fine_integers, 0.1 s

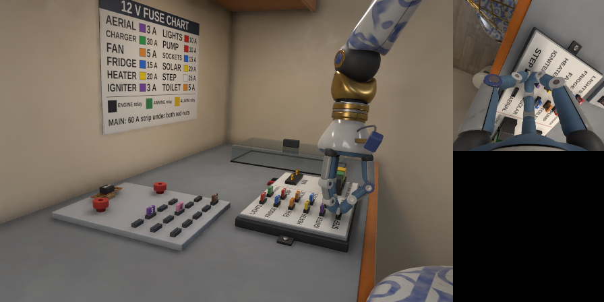R 338 -123 46, -5 19 -98, 97 25 0, 0, tips 0 -10 144, 5 4 145, -4 4 144. Base. Camera 145 435 254, 61 -76 -21, -77 -63 5
33847,-12321,4632,-18237,-23618,-1764,0,0,-1025,14381,453,417,14526,-432,406,14354,0,0,0

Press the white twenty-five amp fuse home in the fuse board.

34076,-13105,5024,-18287,-23686,-1746,4617,0,2089,11937,-3320,-1954,9900,3009,-1775,10269,1,1,1
